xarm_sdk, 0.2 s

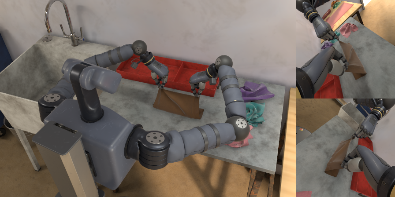R 558 -185 145, -1 0 -100, -10 100 0, 0, tips 16 40 125, 17 52 126, 7 45 63, -10 43 56, -22 42 51. L 536 0 144, 0 0 -100, -10 100 0, 0, tips 9 -43 122, 17 -51 124, 6 -45 63, -11 -43 56, -22 -42 51. Base. Camera -472 -558 1141, 62 39 -68, 48 -87 -6
right.set_servo_cartesian([557.9, -185.3, 144.8, 179.9, -0.5, -174.5])
right.set_gripper_position(0)
right.move_thumb(16.0, 40.3, 125.4)
right.move_index(16.6, 51.9, 125.8)
right.move_middle(6.7, 45.2, 62.5)
right.move_ring(-9.9, 43.3, 55.7)
right.move_little(-21.9, 41.9, 50.7)
left.set_servo_cartesian([536.0, -0.5, 144.3, 179.9, -0.2, -174.3])
left.set_gripper_position(0)
left.move_thumb(9.2, -42.6, 121.9)
left.move_index(17.3, -51.2, 123.6)
left.move_middle(6.3, -44.9, 62.6)
left.move_ring(-10.5, -43.1, 55.7)
left.move_little(-22.0, -41.7, 51.0)
base.move(0.0, 0.0, 0.0)

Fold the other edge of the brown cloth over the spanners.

right.set_servo_cartesian([574.4, -184.2, 140.6, 180.0, -0.3, -174.5])
right.set_gripper_position(3)
right.move_thumb(19.8, 77.0, 105.6)
right.move_index(24.0, 17.3, 105.5)
right.move_middle(6.7, 44.4, 63.2)
right.move_ring(-10.3, 42.9, 55.9)
right.move_little(-21.4, 41.7, 50.9)
left.set_servo_cartesian([552.2, 1.7, 141.1, 179.9, 0.0, -174.3])
left.move_thumb(18.3, -69.3, 108.6)
left.move_index(22.0, -26.0, 109.0)
left.move_middle(6.2, -44.7, 63.3)
left.move_ring(-10.3, -42.8, 55.8)
left.move_little(-21.6, -41.7, 50.9)
base.move(-0.1, 0.0, 0.0)
